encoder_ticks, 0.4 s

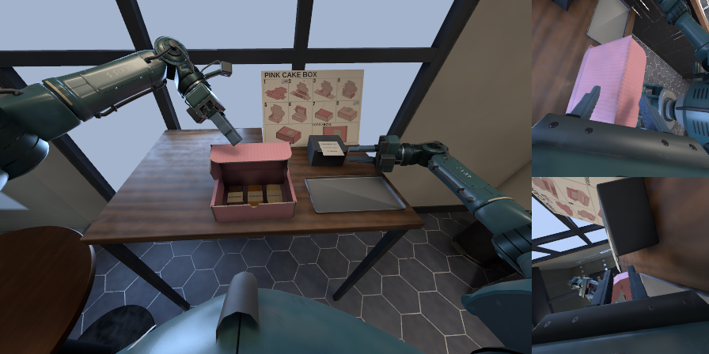R joints 44 54 -34 58 -42 74 3, 575 -351 919, 41 89 -21, -9 -19 -98, 26. L joints 98 22 -86 63 -43 92 -36, 496 23 1047, -39 -57 -72, -88 2 47, 68. Torso joints 328. Base. Head -6 42. Camera 113 -9 1262, 74 -8 -67, -11 -99 0
2553,2662,1656,2704,1575,2892,2081,26,3164,2293,1069,2760,1561,3094,1637,68,328,0,0,2048,1979,2525

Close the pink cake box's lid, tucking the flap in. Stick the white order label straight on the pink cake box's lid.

2562,2634,1643,2718,1559,2857,2093,0,3197,2369,1032,3025,1396,2913,1681,47,328,0,0,2048,1979,2525
